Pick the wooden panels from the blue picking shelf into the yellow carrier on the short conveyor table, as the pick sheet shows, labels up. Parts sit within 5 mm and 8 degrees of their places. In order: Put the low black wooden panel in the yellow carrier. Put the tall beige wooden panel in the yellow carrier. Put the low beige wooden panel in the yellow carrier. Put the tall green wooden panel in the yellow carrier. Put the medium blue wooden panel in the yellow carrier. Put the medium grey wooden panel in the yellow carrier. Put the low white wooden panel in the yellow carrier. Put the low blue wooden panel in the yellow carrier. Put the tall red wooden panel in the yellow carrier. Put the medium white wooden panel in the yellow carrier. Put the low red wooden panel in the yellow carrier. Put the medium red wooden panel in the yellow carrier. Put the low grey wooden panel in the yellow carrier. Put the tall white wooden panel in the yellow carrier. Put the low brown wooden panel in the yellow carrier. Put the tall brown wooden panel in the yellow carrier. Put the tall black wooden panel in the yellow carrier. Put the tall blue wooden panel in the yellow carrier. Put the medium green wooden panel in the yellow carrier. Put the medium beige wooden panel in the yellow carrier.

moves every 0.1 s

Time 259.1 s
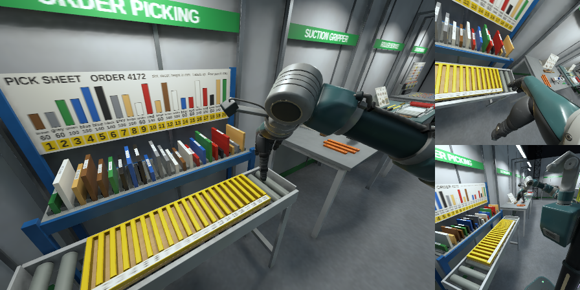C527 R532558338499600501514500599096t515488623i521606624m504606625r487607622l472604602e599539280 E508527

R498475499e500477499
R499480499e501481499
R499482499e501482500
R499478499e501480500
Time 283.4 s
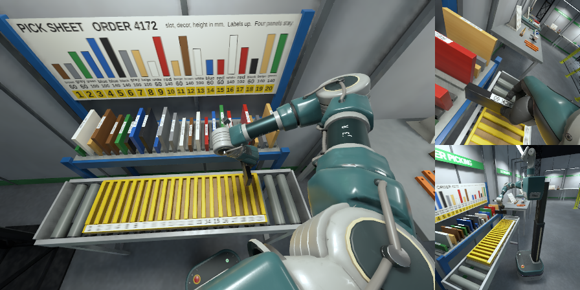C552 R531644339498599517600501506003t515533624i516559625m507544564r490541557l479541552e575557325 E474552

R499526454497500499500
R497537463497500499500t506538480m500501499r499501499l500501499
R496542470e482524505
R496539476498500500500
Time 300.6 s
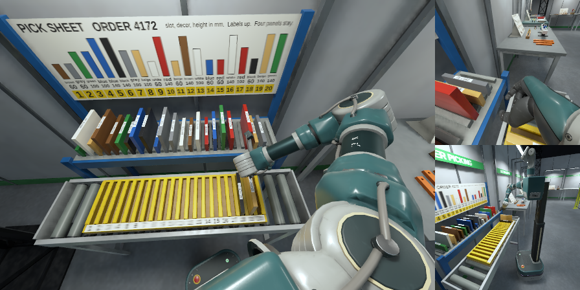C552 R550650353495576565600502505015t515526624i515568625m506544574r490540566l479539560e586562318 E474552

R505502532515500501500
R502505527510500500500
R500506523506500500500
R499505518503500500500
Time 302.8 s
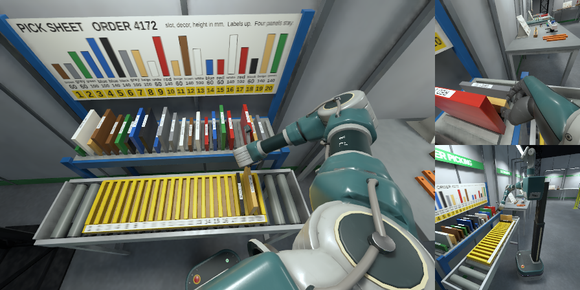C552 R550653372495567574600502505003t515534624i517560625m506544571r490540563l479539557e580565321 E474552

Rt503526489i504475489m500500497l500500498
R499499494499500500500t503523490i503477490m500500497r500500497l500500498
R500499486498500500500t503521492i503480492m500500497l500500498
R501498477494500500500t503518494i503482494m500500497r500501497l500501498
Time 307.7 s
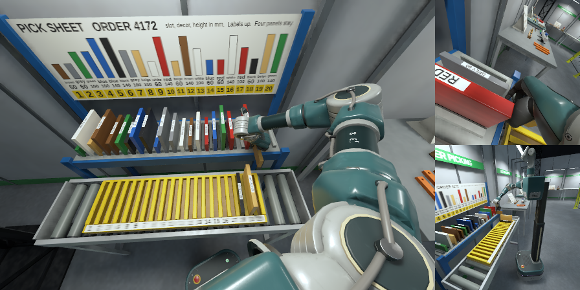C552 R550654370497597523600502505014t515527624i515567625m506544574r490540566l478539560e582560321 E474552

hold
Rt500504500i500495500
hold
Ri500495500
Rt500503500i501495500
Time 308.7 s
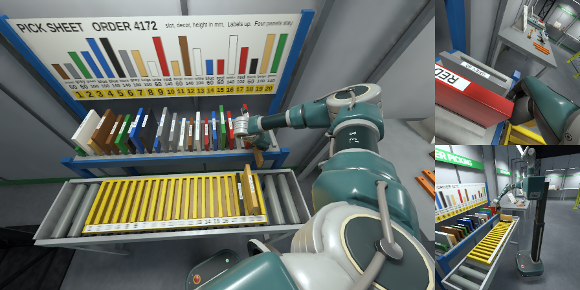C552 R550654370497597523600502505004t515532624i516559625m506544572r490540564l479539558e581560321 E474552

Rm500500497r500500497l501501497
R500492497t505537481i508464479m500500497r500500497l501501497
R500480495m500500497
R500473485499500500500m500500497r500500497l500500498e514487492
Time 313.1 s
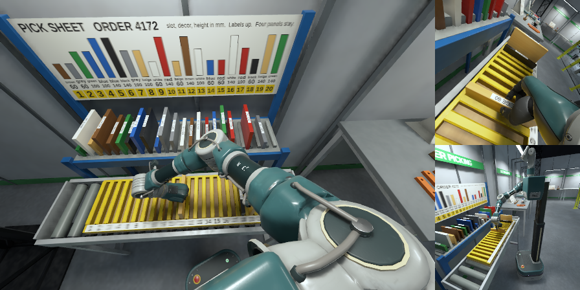C552 R460682318500599512600500505004t515533624i516559625m507545563r490543556l478542551e502592314 E474552

R500503504502500500500
R500504501504501501500
R500507497505500501500
R500508494505500500500
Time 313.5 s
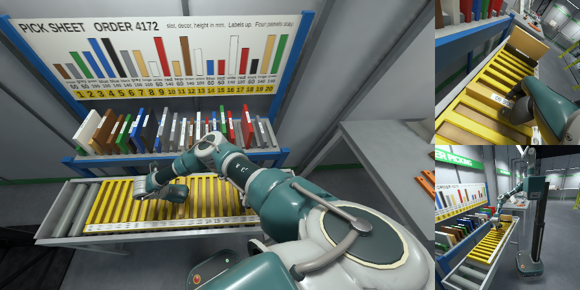C552 R460684318499599516600500505004t515533624i516559625m507545563r490543556l478542551e501593314 E474552

R500506495
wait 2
Rt503528488i505472486
Rt501510497i502490497
Rt500499500i500501500
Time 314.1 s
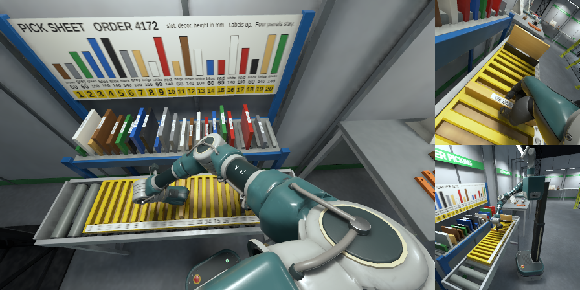C552 R460685317500598518600500504005t516533624i517560625m507545563r490543556l478542551e500594312 E474552

Rt500499500i499501500
R500500499t500498500i499501500
Rt500498500i499501500
Rt500495500i500505500m500500502r500499501l500499501
Ri500506499m500501504r500499502l500499504
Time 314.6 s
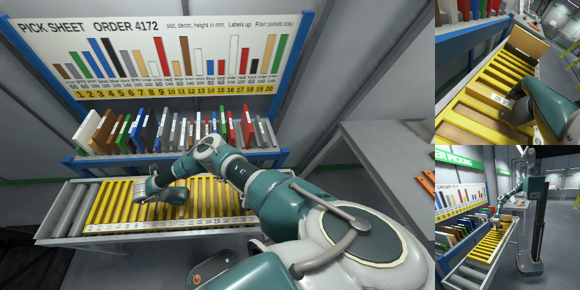C552 R460686317500598518600500504010t516529624i515563626m507545563r490543556l478541551e500594312 E474552

Rm500499505r500498506l500499503
Ri500502500m500498508r500499504l501498506
Rm500497505r500497504l500500503
Rm499499505r500499505l500500503
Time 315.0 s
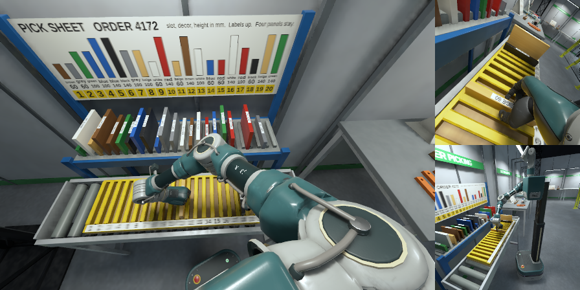C552 R460686317500598518600500504015t515526624i516568625m507543571r490541561l478539557e500594312 E474552

R500497499l500500502
R500486499l501499502
R501472501m500501501l501499502
R506461510r500500501
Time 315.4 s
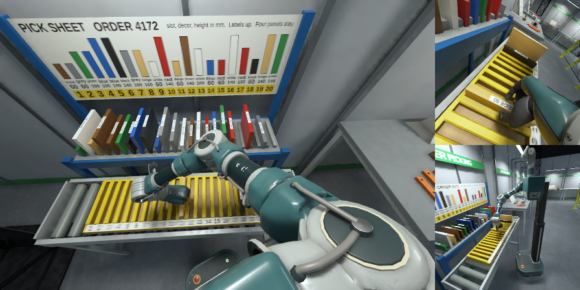C552 R460680317499598518600500504015t515526624i516568625m506543573r490540565l479539559e502591315 E474552

R513456519499500500500m500500501
R519456528
R521458532498500500500
R521460534498500500500e526464521
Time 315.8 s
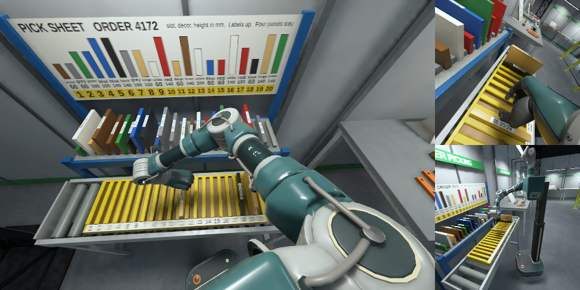C552 R466663328499599517600501505015t515526624i516568625m506543574r490540566l479539560e512579325 E474552

R521460534498500500500e523461518
R521460533498500500500e525462515
R522459533498500500500
R522460533498500500500
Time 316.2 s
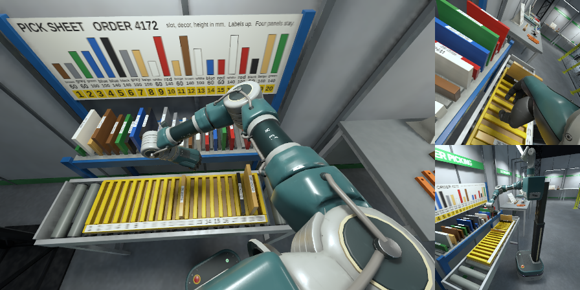C552 R475646341498599514600501505015t515526624i516568625m506543574r490540566l479539560e522564331 E474552

R522459533498500500500
R522460533e521466505
R522462535499500500500e520465502
R524469539499500500500
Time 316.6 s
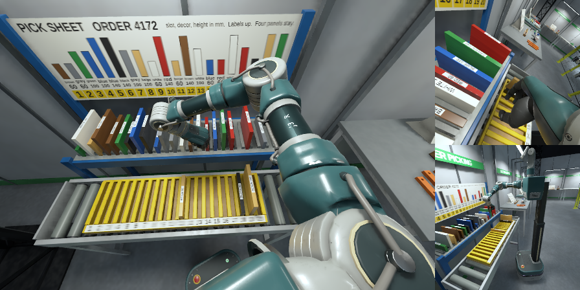C552 R484630356497599512600502505015t515526624i516568625m506543574r490540566l479539560e532550333 E474552

R527478542
R529489545
R529497546
R528500544
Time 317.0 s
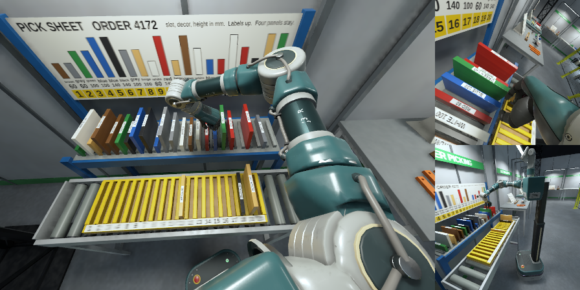C552 R495624374497599510600502505015t515526624i516568625m506543574r490540566l479539560e539547333 E474552

R527500541
R523500535
R519500528
R514502521
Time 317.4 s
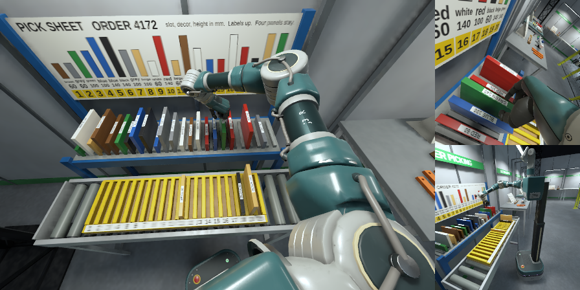C552 R505625389497599510600502505015t515526624i516568625m506543574r490540566l479539560e541549333 E474552

R509505515
R504510507
R501513501
R500514498
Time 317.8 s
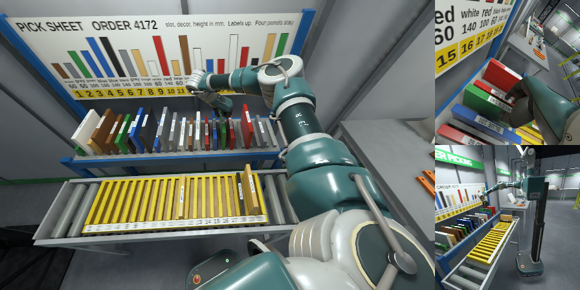C552 R508629394497599511600502505015t515526624i516568625m506543574r490540566l479539560e540551333 E474552

R499513498
R499510498
R499507498
hold
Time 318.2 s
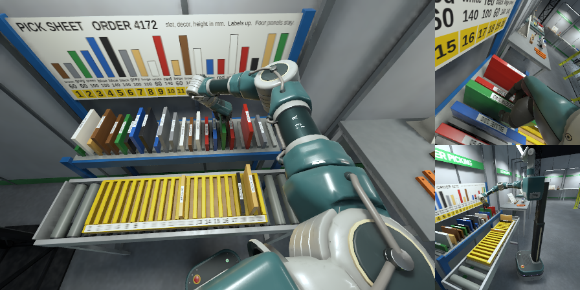C552 R508633394497599511600502505015t515526624i516568625m506543574r490540566l479539560e539554333 E474552

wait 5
R500499498
hold
hold
Rt500504500i500495500
hold
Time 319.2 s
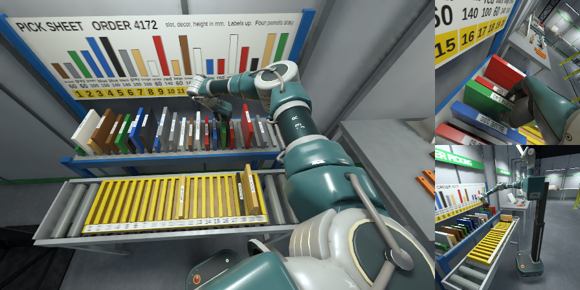C552 R508633394497599511600502505014t515526624i516567625m506543574r490540566l479539560e539554333 E474552

hold
Rt500503500i500495500
Rt499503500i500495500
Ri500495500
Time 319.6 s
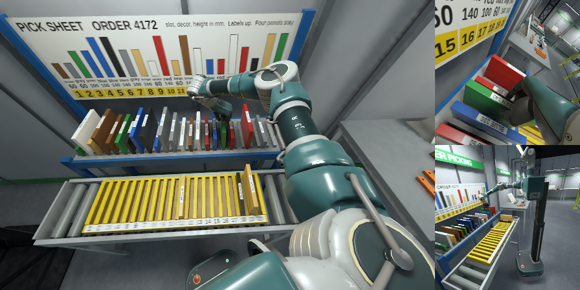C552 R508633394497599511600502505007t515530624i516561626m506543574r490540566l479539560e539554333 E474552

Rt500499500i500498499
Rt501514495i502485494m500500498r500500498l500500499
Rt503529488i505472486m500500497r500500497l500500497
Rt505539481i508465480l501500497
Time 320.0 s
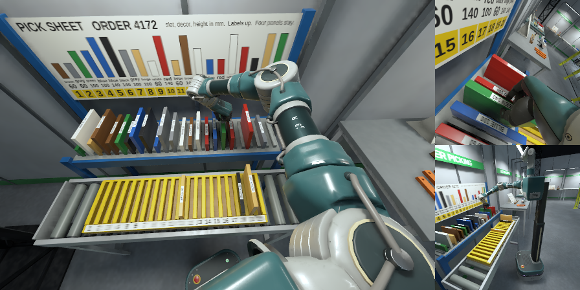C552 R508633393497599511600502505005t515531624i516559625m506543573r490540565l479539559e539554333 E474552

R500491497t505537482m500500497r500500497
R500479495i507465480m500500497r500500497l501501497
R501472485500500500500m500500497
R501473468499500500500m500500497r500500497
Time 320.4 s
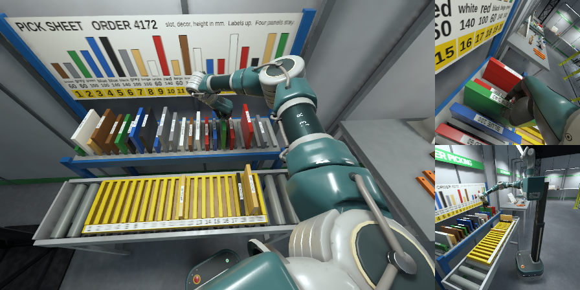C552 R508628391497599511600502505004t515533623i516559625m506544569r491540561l479540555e542550333 E474552

R503481453m500500497r500500497l500500498
R503489444498500500500
R503496441497500500500m500500497r499501498l500500498
R502498440497500499500
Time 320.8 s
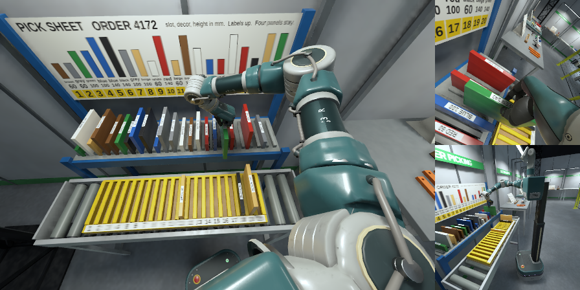C552 R509623371497600509600502506004t515533623i516559625m506544566r491540558l479540553e553545332 E474552

R502498440497501499500m500500497r499501498l500501499
R502498440
R504498441497500500500
R508498441497500499500m500501499r500502499l500501499e509492497
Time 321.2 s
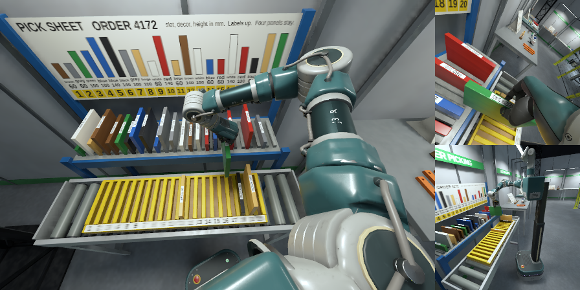C552 R511622348498600507600502506004t515533623i516559625m506544564r490541557l478541552e560545330 E474552

R520497452496500499500e516489494
R536497470496500500500
R551497487496501500500
R558498498497501500500
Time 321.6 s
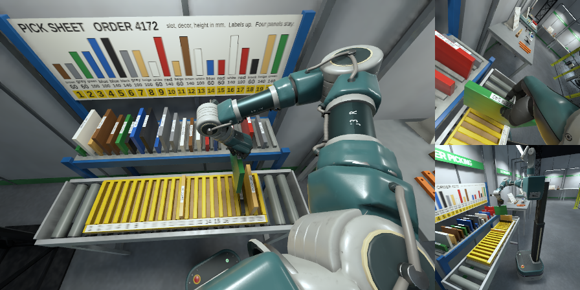C552 R524623335498600502600502506004t515533623i516559625m506545563r490542556l478542551e573543326 E474552

R557499501
R555502500499500499500
R544513492
R528530482
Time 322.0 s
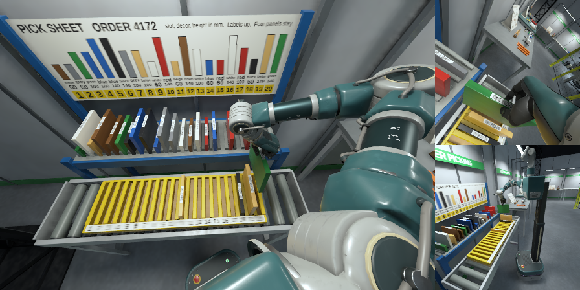C552 R545625335498600501600502505004t515533623i516559625m506545563r490542556l478542551e592547313 E474552

R511542474
R503545472
R500541474
R501534478e498521501
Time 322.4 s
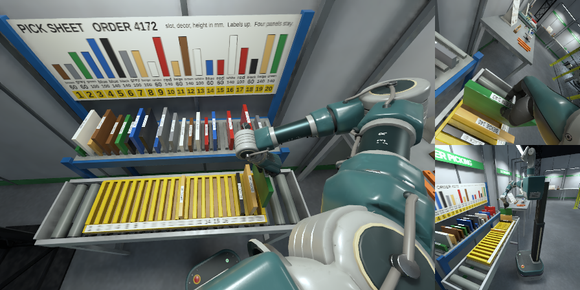C552 R549642325499600501600501505004t515533623i516559625m506545563r490542556l478542551e592553314 E474552

R501526482e500520499
R501519486
R499511491
hold
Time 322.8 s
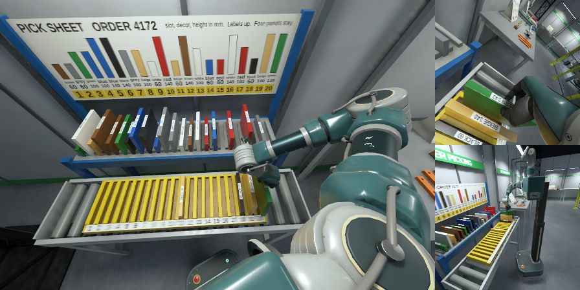C552 R549651320499600501600501505004t515533623i516559625m506545563r490542556l478542551e590559315 E474552

R499500498
hold
hold
R500502498499500500500
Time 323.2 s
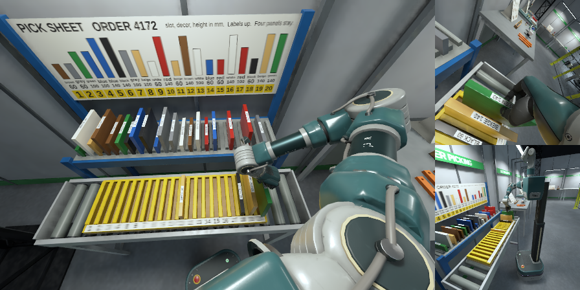C552 R549652320499600501600501505004t515533623i516559625m506545563r490542556l478542551e590559315 E474552

R499507498
R499511498499500500500
R499512499
R500513499e499510499
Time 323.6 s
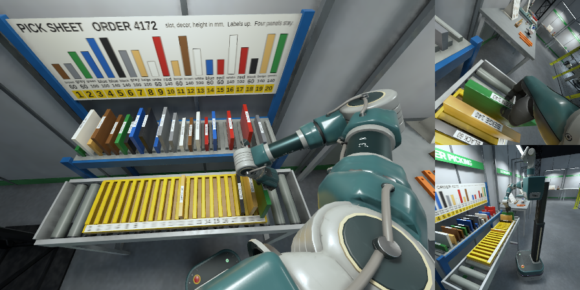C552 R549656320499600499600501505004t515533623i516559625m506545563r490542556l478542551e588561316 E474552

R500513500e500511498
R500510505
R499507511
R498504515
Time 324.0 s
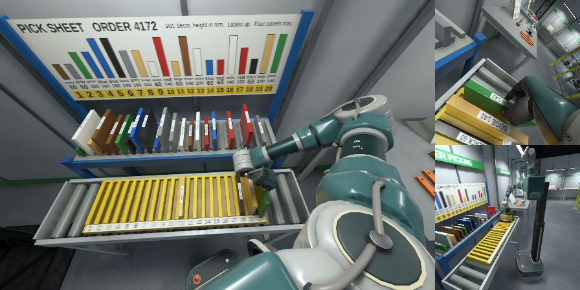C552 R549661322499600499600501505004t515533623i516559625m506545563r490542556l478542551e587565316 E474552

R498502514
R499502506502500500500
R500503496503500500500
R500506489504500500500
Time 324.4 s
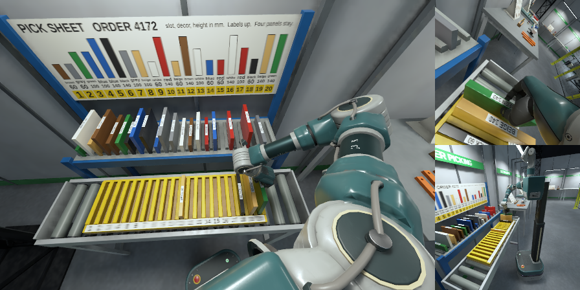C552 R549663325499600501600501505004t515533623i516559625m506545563r490542556l478542551e586565317 E474552

R500507487504500500500
R500505490503500500500t506536481
hold
hold
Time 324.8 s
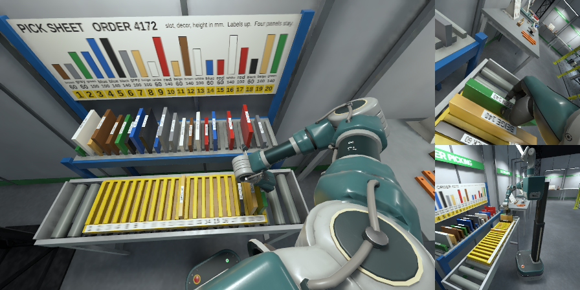C552 R549665322499600505600501505004t515533623i516559625m506545563r490542556l478542551e586567317 E474552

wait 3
R499500498
hold
hold
R500500498
hold
hold
R499498499
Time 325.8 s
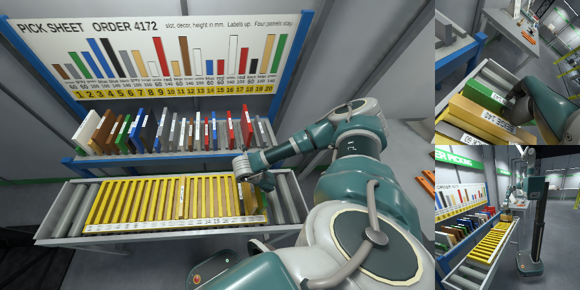C552 R549665322499600505600501505004t516533623i516559625m506545563r490542556l478542551e586567317 E474552

hold
R499499499
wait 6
R500500498t503519493i503481492
Rt501500500i500499500
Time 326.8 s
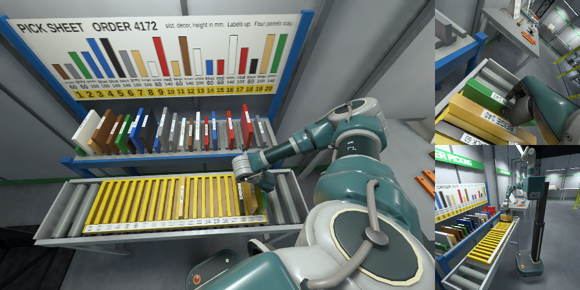C552 R549665322499600505600501505004t516533623i516559625m506545563r490542556l478542551e586567317 E474552

Rt500499500i500501500
Rt500499500i500502500
Rt500499500i500502500
Rt500498500i500502500
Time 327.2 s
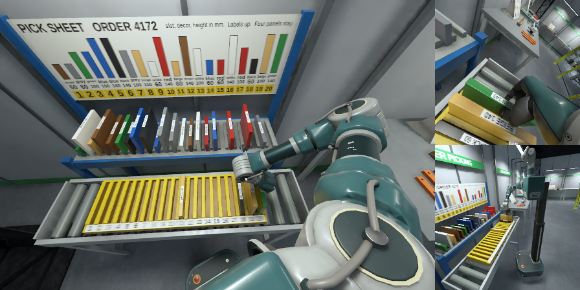C552 R549665322499600505600501505008t516530624i516562625m506545563r490542556l478542551e586567317 E474552

Rt500495500i500506500m500499504r500500503l500499503
Rt499496500i499505500r500499504
Rm500499508r500497504l501498506
Rt499499501r500498505
